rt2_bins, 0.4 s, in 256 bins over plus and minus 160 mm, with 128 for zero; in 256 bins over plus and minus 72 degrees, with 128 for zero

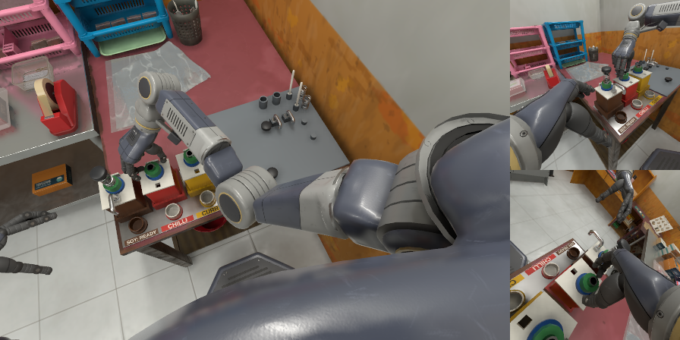R 476 133 157, -1 1 -100, -28 96 2, 54, tips 15 8 125, 22 88 127, 6 66 119, -10 41 64, -22 40 57. L 349 374 192, 4 -61 -79, -92 28 -26, 96, tips 15 12 123, 21 -106 124, 4 -106 125, -13 -107 122, -28 -104 102. Base. Head -22 64. Camera 91 -20 763, 40 -16 -90, -37 -93 0

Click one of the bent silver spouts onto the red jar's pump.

0 128 128 128 128 128 128 65 128 119 126 125 134 126 129 122 105 128 128 129 129 128 130 128 128 128 128 128 128 0 128 128 128 128 128 128 128 128 128 128 128 128 128 128 128 128 128 128 128 128
